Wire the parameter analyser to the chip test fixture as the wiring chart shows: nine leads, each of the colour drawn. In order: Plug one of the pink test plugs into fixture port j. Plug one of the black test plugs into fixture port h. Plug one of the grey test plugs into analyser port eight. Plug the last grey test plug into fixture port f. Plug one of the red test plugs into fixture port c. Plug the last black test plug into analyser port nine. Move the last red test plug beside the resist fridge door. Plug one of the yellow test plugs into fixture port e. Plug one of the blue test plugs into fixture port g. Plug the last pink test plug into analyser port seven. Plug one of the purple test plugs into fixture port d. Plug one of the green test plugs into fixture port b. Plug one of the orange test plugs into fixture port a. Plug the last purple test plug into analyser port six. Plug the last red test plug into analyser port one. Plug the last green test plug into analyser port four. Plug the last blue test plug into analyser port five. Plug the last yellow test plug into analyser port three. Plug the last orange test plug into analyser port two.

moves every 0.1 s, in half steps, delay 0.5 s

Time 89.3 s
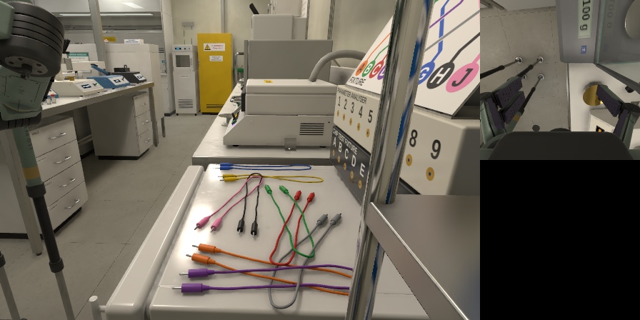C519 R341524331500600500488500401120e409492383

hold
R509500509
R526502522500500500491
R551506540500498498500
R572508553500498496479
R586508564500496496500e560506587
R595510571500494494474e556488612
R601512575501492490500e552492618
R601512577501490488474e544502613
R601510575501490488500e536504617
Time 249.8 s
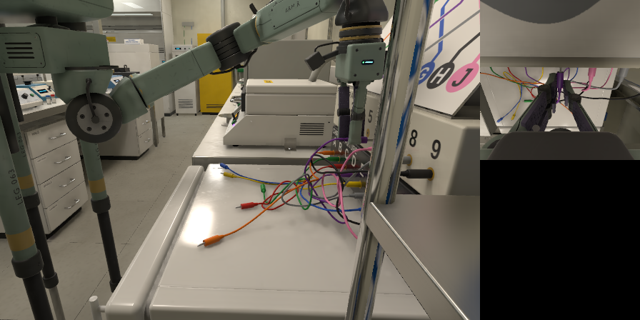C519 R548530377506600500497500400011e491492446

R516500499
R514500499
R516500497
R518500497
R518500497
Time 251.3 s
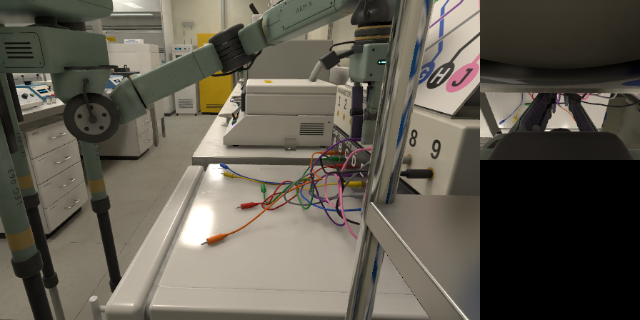C519 R554530377505600500497500400011e493493441

hold
hold
hold
R496498500
R480488501
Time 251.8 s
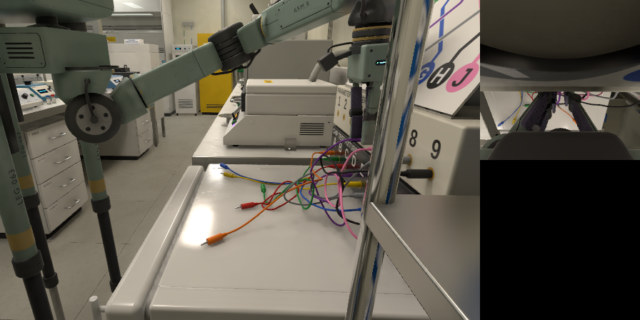C519 R554530377507600500497500400011e492493443

R460478503500504500500
R445482506500526498500
R441492508500552498500e481502545
R447504508500570498500e485514545
R457510509498576498500e491524541
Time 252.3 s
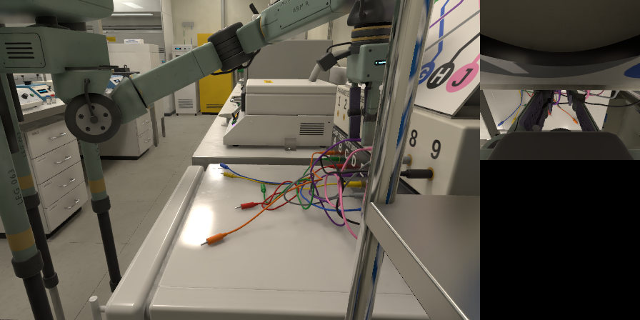C519 R553530377507600500497500400021e492493443

R459516509498582500500e495534540
R461516509498582500500e498538534
R461518509498580498500e498542532
R459522511498582498500e496542534
R457524511498580500500e488522533
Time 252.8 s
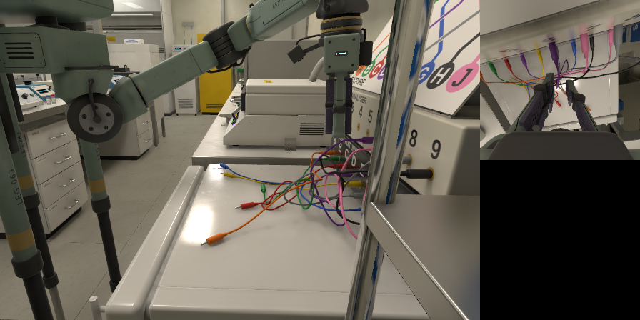C519 R541527378508600498466500406021e488492452

R455528511496580502500e484518533
R455530513496580502500e490530527
R455532513496582502500e486522529
R457532515496580500500e486520525
R455532515498580502500e486516523
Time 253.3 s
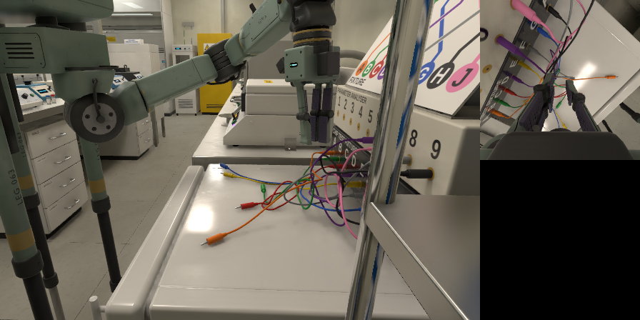C519 R530532381506599490412501452021e486502462

R455534513498580502500e491516517
R457536513498580504500e493518516
R457540515498580504500e491514515
R457544517498580504500e493516512
R457548515498570502500e489506513
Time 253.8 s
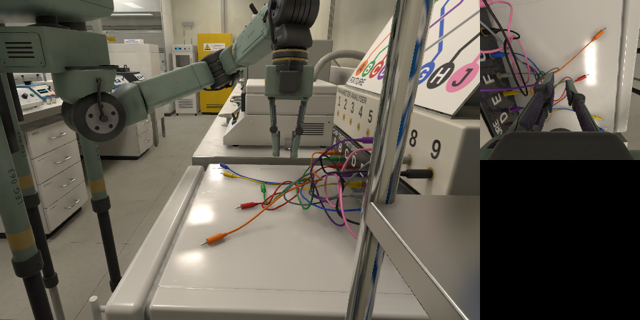C519 R518540384497599486403501523021e482507470

R457554515498558502500e489510513
R469550512500534502500e491514513
R483542509500514502500
R492524503
R498508500
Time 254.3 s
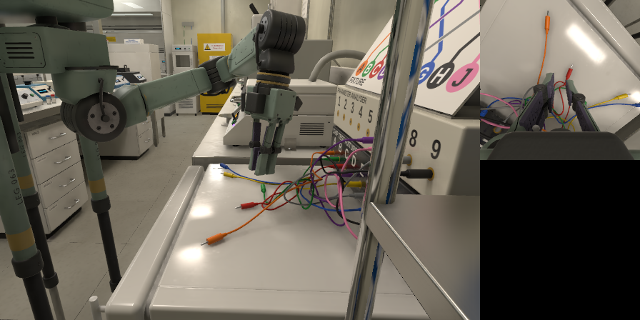C519 R507550388486598490442500582021e480512474

R500500500500500500500
hold
R502500500500500498495
R510508503502498494500
R516514505505496490500
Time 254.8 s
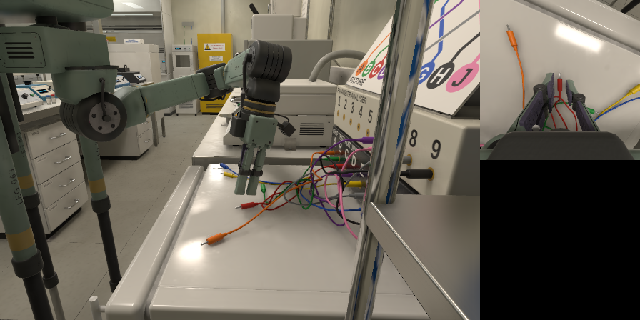C519 R500561390482598494468500595021e478516477

R516520505505494484500
R512522505505492480500
R508526503505494486500
R504528502e498498502
R502526500e500506502
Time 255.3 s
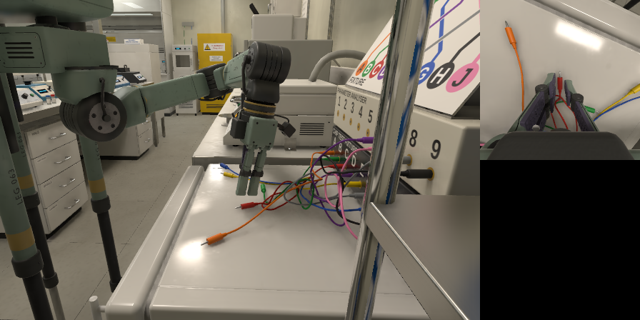C519 R501562390484598494467500594016e478516477

R500518500e500508502
R498512500
R500508500
R504506502
R510502503
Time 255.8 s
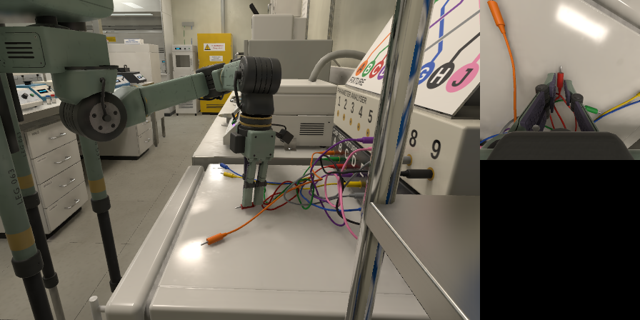C519 R503568391495600498463500593016e477515478

R512502505
R508502503
R504502502
hold
R502502502500500498485
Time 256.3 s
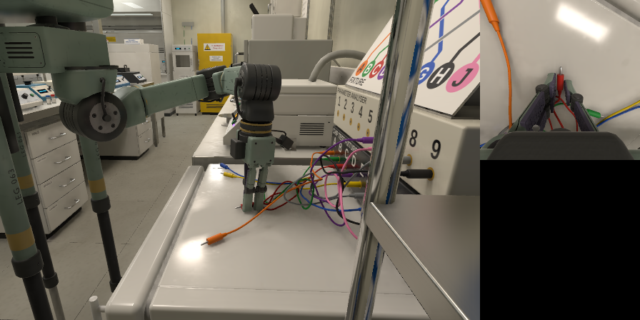C519 R504571391495600498463500593016e477517478

hold
hold
hold
hold
hold
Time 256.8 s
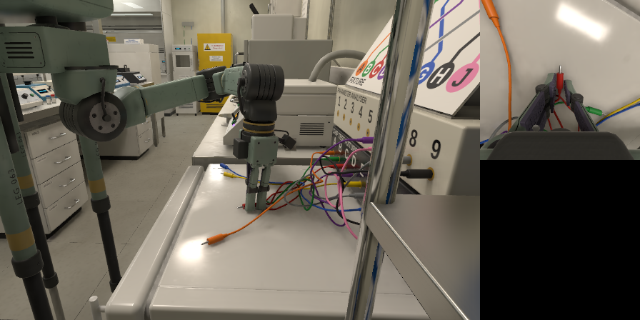C519 R505571392495600498463500593016e477517478

hold
hold
R498500500
R496500498
R494500498
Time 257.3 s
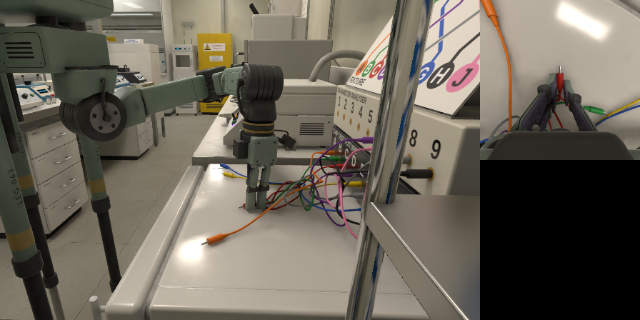C519 R505571392496600498463501593011e477517478

R494500498500500502510
R496500498500500502507
hold
hold
hold
R504500502
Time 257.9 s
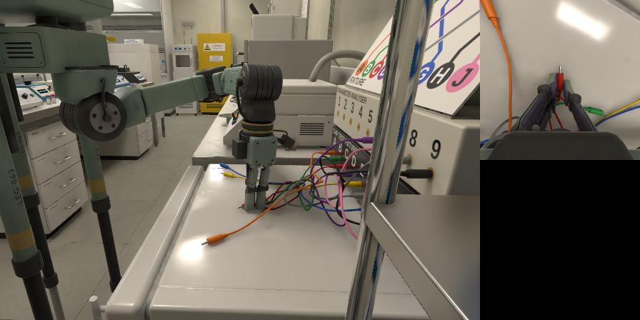C519 R505571392496600498463500593011e477517478

R506502502
R506502502
R506502502
R506502502
hold
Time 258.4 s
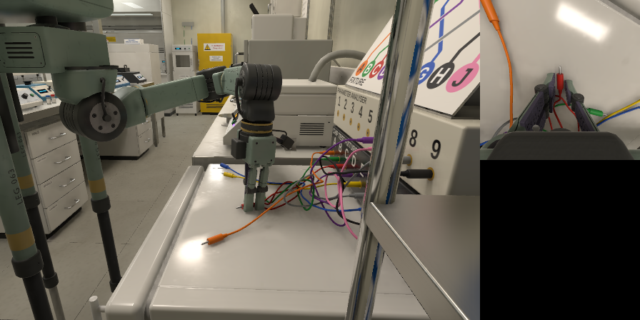C519 R504571392495600498463500593018e477517478

hold
R502502502500500500482
hold
hold
R500502500
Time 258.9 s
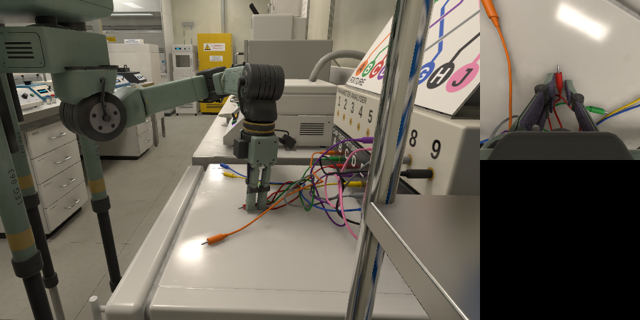C519 R505571392495600498463500593018e477517478

hold
hold
hold
hold
R489482509
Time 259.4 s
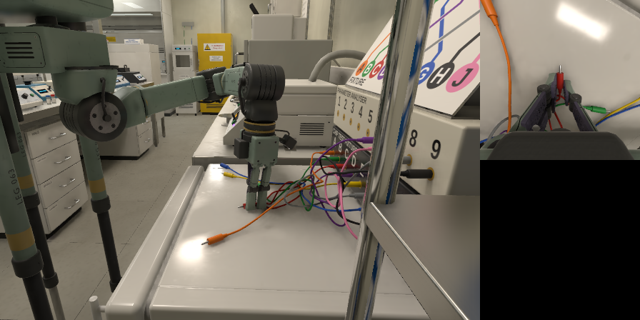C519 R506571392495600497463501593012e477518478

R479460518502498500500e479472515
R473432534500490500500e462462525
R475414546500480500500e450456532
R486416553500458500500e443458534
R500428554500438502500e442454528
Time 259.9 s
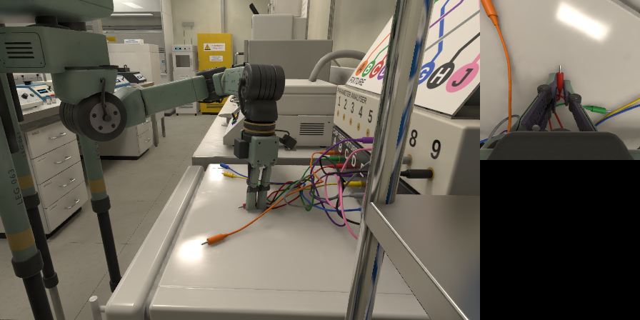C519 R505571392495600498463500593011e477518478

R512446549500426502500e448456520
R519456545500422502500e453456515
R523462542500420502500e457456509
R527466542500420500500e460460505
R533468543500420500500e462460501
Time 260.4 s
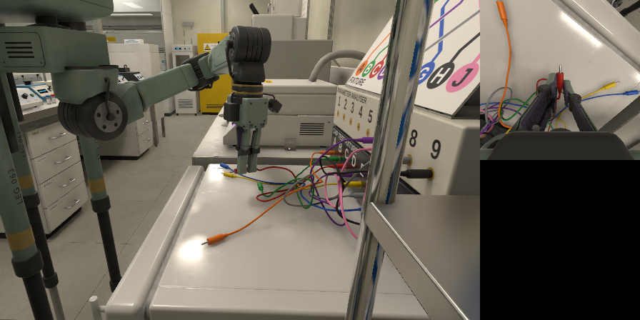C519 R500553403497600497444501583011e467509485

R535472541500422500500e470468500
R537474541500422500500e486490503
R539476541500422500500e492492501
R543480541500422500500e496490498
R545480539502420498500e504496496
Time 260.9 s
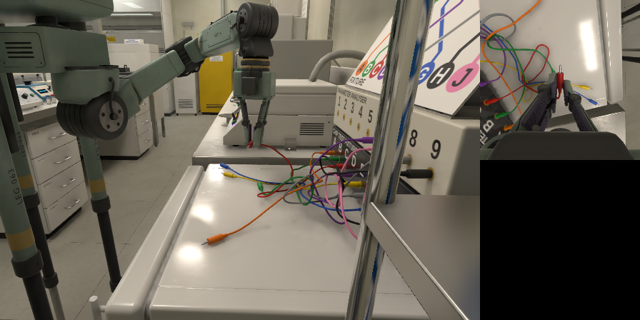C519 R506542415499600494403500525011e454497489

R547482538502420498500e505490492
R549484538500420498500e509494493
R550486536500422500500e515498491
R552488536500420500500
R559490538502422498500e525494484
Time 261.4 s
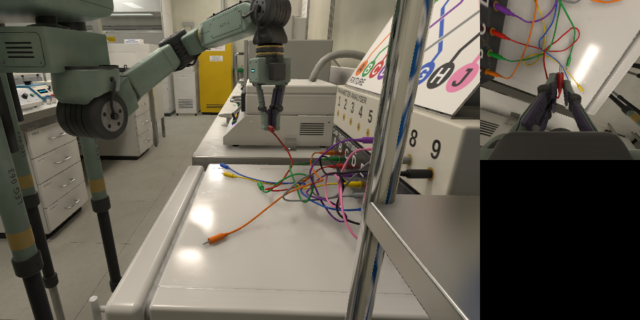C519 R516535425502600494410499456011e450493489

R569488539500426498500e535504483
R579494538500444498500
R584498532500466498500
R573498521502484498500
R551500510
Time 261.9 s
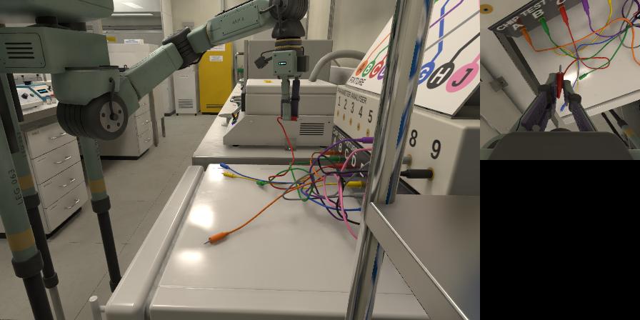C519 R530531435505600497462500408011e453491487

R526502504
hold
R500500500
hold
hold
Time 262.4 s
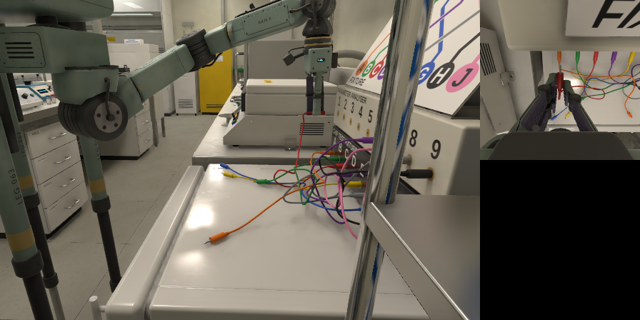C519 R549530443506600500498500400011e464493480

R506500498
R512500497
R516500497
R516500499
R516500499
R516500497e509496489
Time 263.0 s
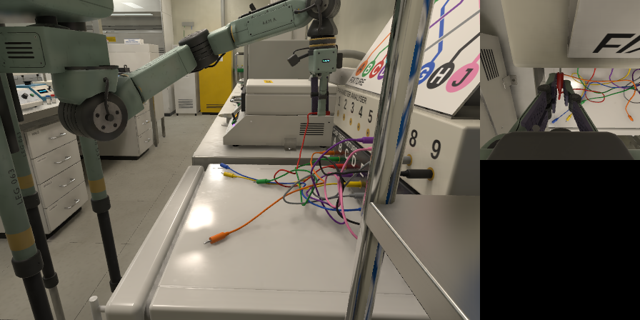C519 R551530443507600500497500400011e467493479

R518500497e507496490
R518500499e511498491
R518500497e511502493
R520502497e509502493
Re504500496
